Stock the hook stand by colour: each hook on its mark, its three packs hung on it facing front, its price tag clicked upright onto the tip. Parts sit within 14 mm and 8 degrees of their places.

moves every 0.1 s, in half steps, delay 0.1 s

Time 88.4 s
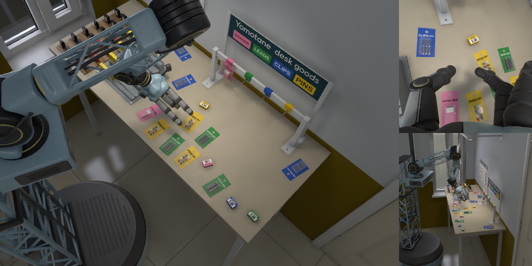C560 R482792460553584511543484411043t500466676i530624658m500532678r470624657e493640409

R405512475479500561500i500502498e491460472
R411512477484498555500
R422512480487496547500
R432510482490496539500
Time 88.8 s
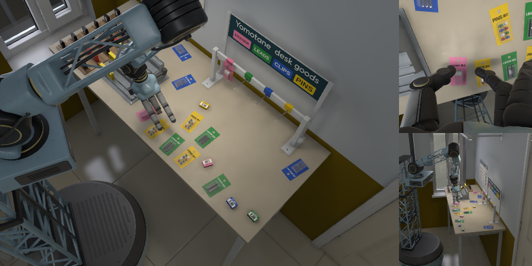C560 R462795455517598499548491413043t500466676i530623659m500532678r470624657e491632404

R449508489491498530500
R464506492494498523500
R481504496497498515500
R492502497
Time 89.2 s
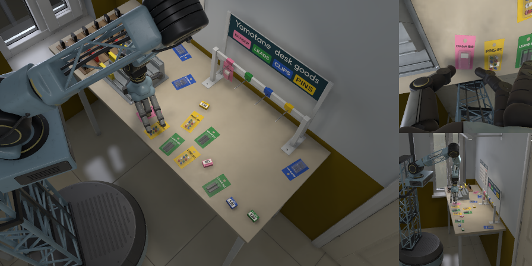C560 R451797453499600495551496414043t500466676i530623659m500532678r470624657e491632403

hold
hold
hold
R504516501
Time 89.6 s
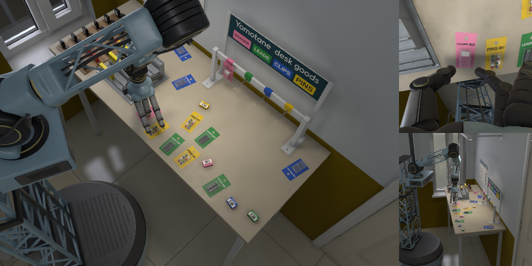C560 R451797453497600494552497414043t500466676i530623659m500532678r470624657e492633402

R508530503e513532506
R508540503e515540510
R505538503t500502499i500502498m500499500e514538512
R502530501t500503499i500501499m500497500e509530511
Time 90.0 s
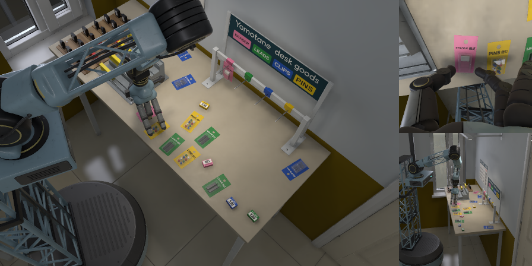C560 R452802453497600494552497414043t500466676i530623659m500532678r470624657e494638403

R500522500t500506498i500499501m500492498r500497502e506522509
R500512500t500501500i500502498m500499500r500500499e502512504
Ri500504497r500501499
Rt500498501
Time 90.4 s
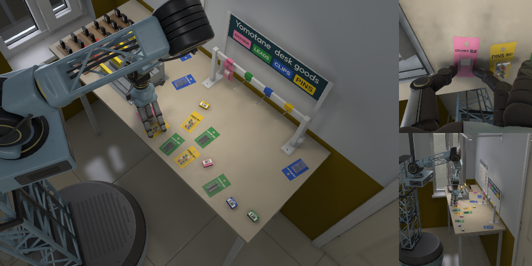C560 R452807453497600494552497414035t500469675i530622660m500528677r470622658e496642405

R500502500498502499500
Rt500497501i500501499
hold
Rt500499501m500499500
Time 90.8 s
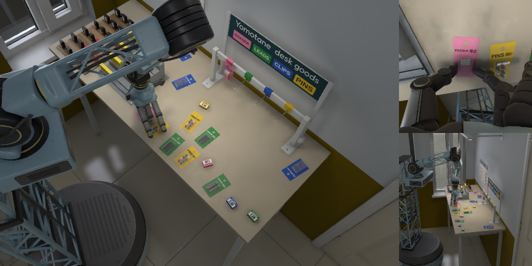C560 R452807453497600494551496414038t500469675i530625657m500530678r470625657e495642405

R500500500t500503501m500496501
R500498500
Rt500504500m500496500
Rt500505500m500494500
Rt500505500m500494500
Rt500502500m500496499r500499501
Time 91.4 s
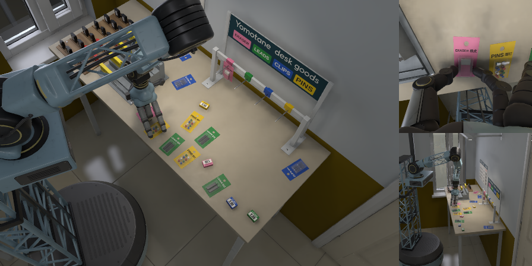C560 R452806453497600494551496414031t500472676i530625657m500526679r470625657e495642405

R500498500t500505498i500496504m500492497r500495504
R503482500501500498500t500508497i500493506m500487495r500493506
R507464500502500497500i500493506r500493506
R522454503504504491500t500509497i500492506m500486495r500492506
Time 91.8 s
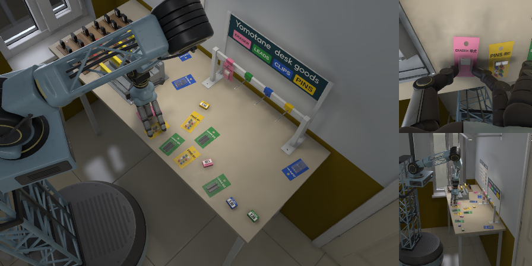C560 R453805453498600494551496414029t500472676i530622660m500525678r470621660e495641405

R539456507505510482500i500492506m500487496r500492506
R561464513511514471500i500492506r500492506
R575472515513516463500i500492505r500492505e492480494
R583478514517514458500i500492505r500492505e504500491
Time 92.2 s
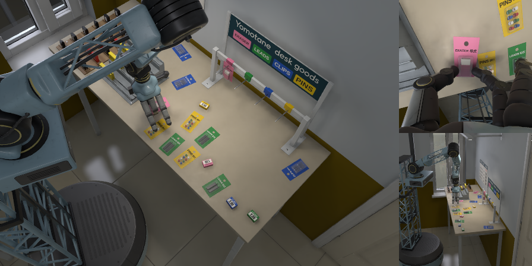C560 R463796455513599499544494410028t500473676i530612668m500524678r470611668e491631403

R589480513520512453500i500492505r500492505e512518489
R590482511525508447500i500492505r500492504
R588486510529504445500
R588486507530498443500
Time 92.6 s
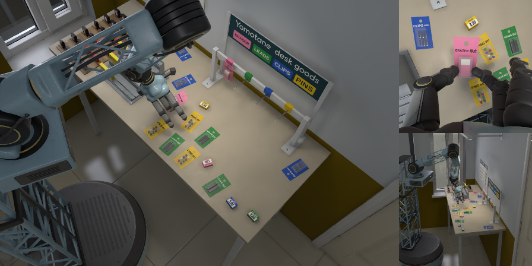C560 R481792458544589511535494407028t500473676i530602673m500524678r470601674e493633400

R587488505530494443500i500499500r500495502
R580488500530488446500
R577488495529484447500
R574486488531480448500i500497501r500498501e522570496
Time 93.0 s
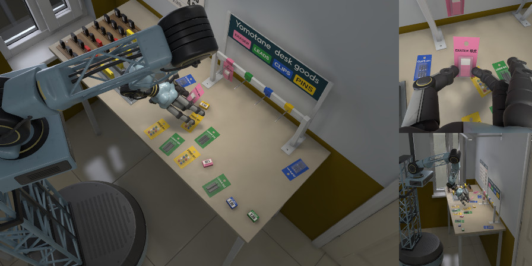C560 R500788459571563530539499408028t500473676i530600674m500524678r470596676e498645399

R571484486530476450500e520566492
R562482485527472458500e517554483
R555482480522472464500i500497501
R545482480521474470500
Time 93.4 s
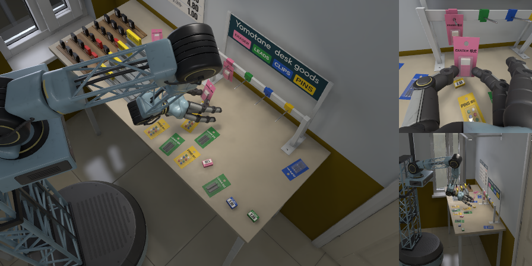C560 R514784457579532552555502416028t500473676i530597675m500524678r470595676e502656396

R536486484516478477500
R528490488511482484500
R521492490509488487500
R511496495506492492500
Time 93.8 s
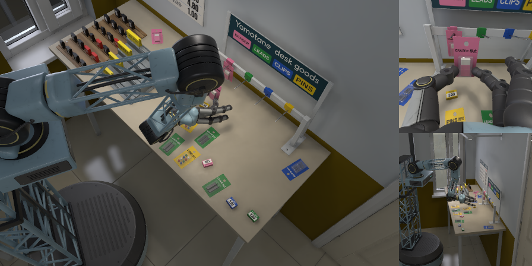C560 R521781454573515566567501426028t500473676i530595676m500524678r470594676e504661391

R504498498
hold
hold
hold
R496502517
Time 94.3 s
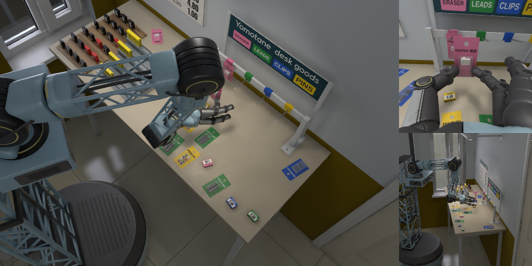C560 R522780454572512568569500427028t500473676i530595676m500524678r470594676e505662390

R490502535501502498500
R487502547
R487500547501502498500
R495500538
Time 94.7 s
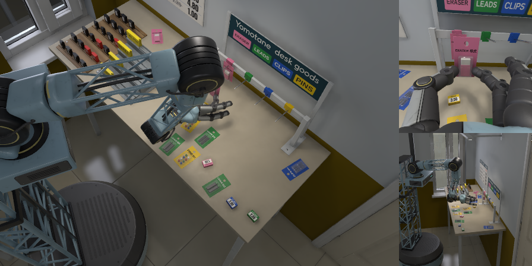C560 R521780459573511568568500427028t500473676i530595676m500524678r470594676e504664393

R502500533501500498500
R512502525e495500521
R517502521e496496517
R524500524
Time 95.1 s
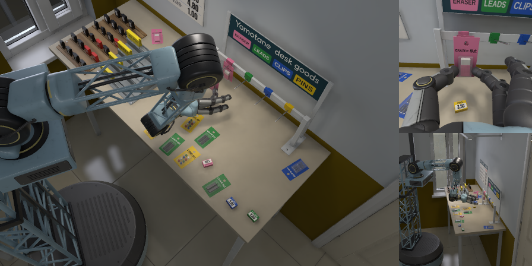C560 R520781467573510567568500426028t500473676i530595676m500524678r470594676e504665398

R529502528
R532502532
R532504532
R528504527
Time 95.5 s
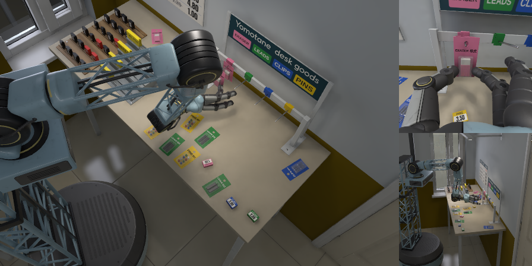C560 R526781472573510567568500426028t500473676i530595676m500524678r470594676e503665400

R521506519
R510502510
hold
hold
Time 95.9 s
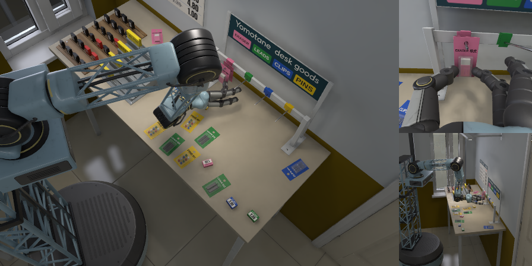C560 R530782477573510567568500426028t500473676i530595676m500524678r470594676e503665401

hold
Rt500507498m500490497
R500500500t500502499m500497499
Rt500499500m500501500
hold
Rt500499500
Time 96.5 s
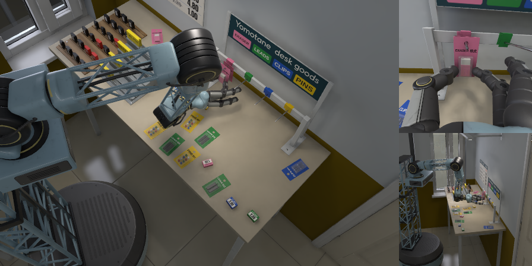C560 R530782477573510567568500426030t500472676i530595676m500526678r470594676e503665401

Rt500499500m500501500
Rt500497500m500503500
Rt500496500m500504500
Ri500502499r500502499
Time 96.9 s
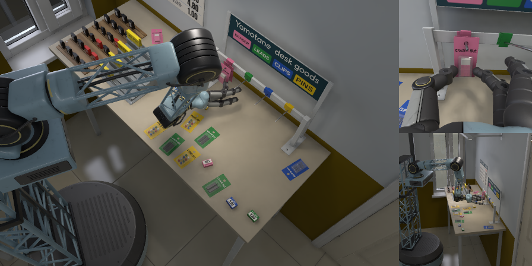C560 R530782477573510567568500426033t500471676i530595676m500527678r470594676e503665401

Rt500498500i500515492r500515492
R498500499i500517491r500520489
R489500488t500496500i500517490m500504500r500522486
R479500478i500515490r500516489
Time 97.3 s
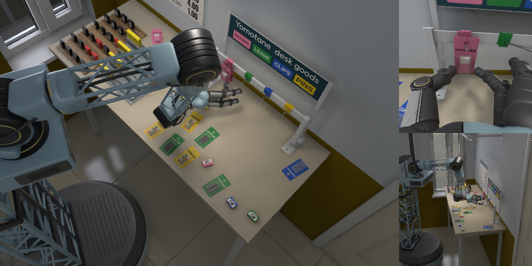C560 R530782477573510567568500426040t500468676i530602673m500530678r470602673e503665401

R475500473i500513490r500511491
R477498477i500510492r500507494
R485500487i500506495
hold
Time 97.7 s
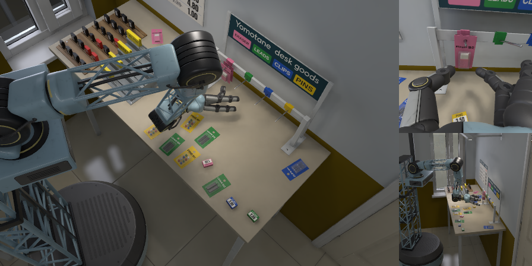C560 R526782472573511567568500426047t500464676i530621660m500534678r470622659e503665399

Rr500501499
hold
hold
R488490506497496505500
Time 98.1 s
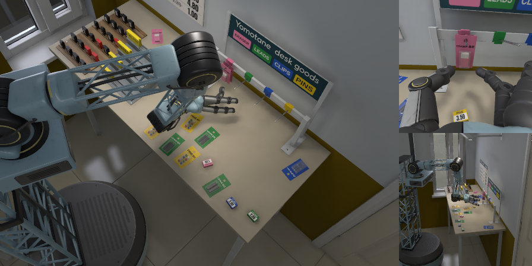C560 R525782472573510567568500426047t500464676i530625657m500534678r470624657e503666399

R478480514495490511500t500496500m500504500
R466464525490486518500t500493500m500507500
R457456531488482524500t500491500m500508500
R445448540486476527500e467382484
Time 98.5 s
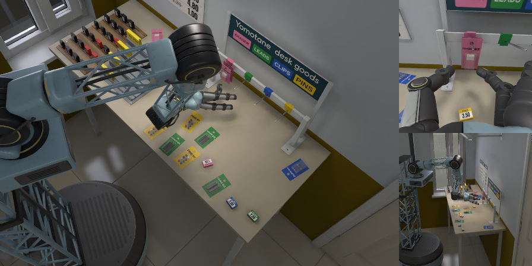C560 R521779474569517571572502430052t500461676i530625657m500537679r470624657e502657399

R439444543484474530500t500496500e458374480
R436442546480476532500e445368491
R435442552477480533500e432366506
R433446558476482532500e422372514
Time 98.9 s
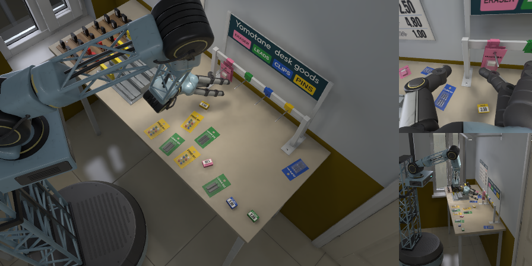C560 R509768483551537577580511441064t500455676i530625657m500542678r470624657e494633397

R432448567473486535500e410378528
R430448573469492537500e400384538
R433456575467500533500e401404551
R444470570471506528500e408428563
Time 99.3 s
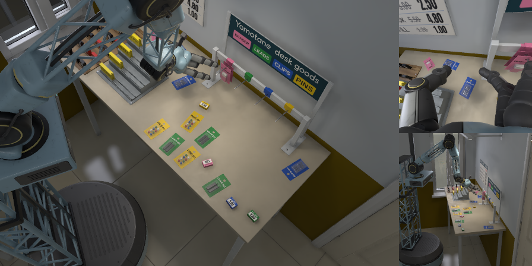C560 R495758496533560573581521446064t500455676i530625657m500542678r470624657e477609402

R452480566472508527500
R460486557475510522500
R467494550480512518500
R475500543483512515500
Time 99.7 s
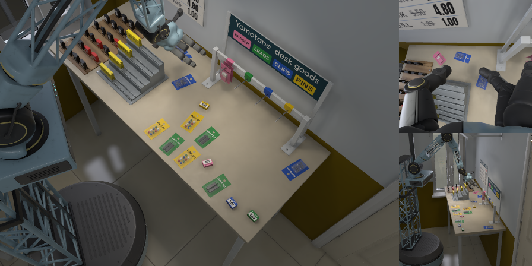C560 R484754509523578558574525437064t500455676i530624657m500542678r470624657e460597415

R479504541483512515500
R477502540484512513500
R477506537485512511500
R479510537485514511500
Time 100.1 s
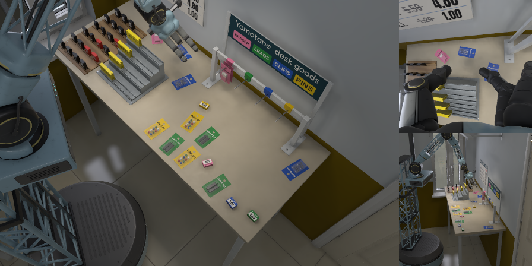C560 R478754518519586547565525428064t500455676i530624657m500542678r470624657e447595429

R482514536485514511500
R483514539486514510500e435518569
R483516539486514510500e444522563
R480528547482520512500e446538574
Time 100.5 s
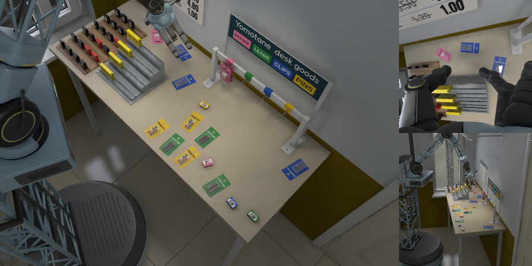C560 R474757526515592537556523420064t500455676i530624657m500542678r470624657e434597443

R474542562479524517500e448558588
R470554574476528517500e450576597
R471564577477528516500e454592597
R472572575476526513500e462606593
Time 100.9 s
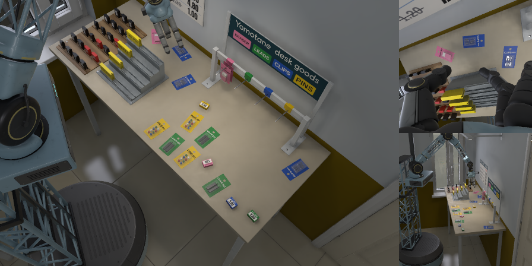C560 R470763535510596524542518411064t500455676i530624657m500542678r470624657e424608459

R473580574479524512500
R473584574482522509500
R475586568484520506500
R475580561488516504500
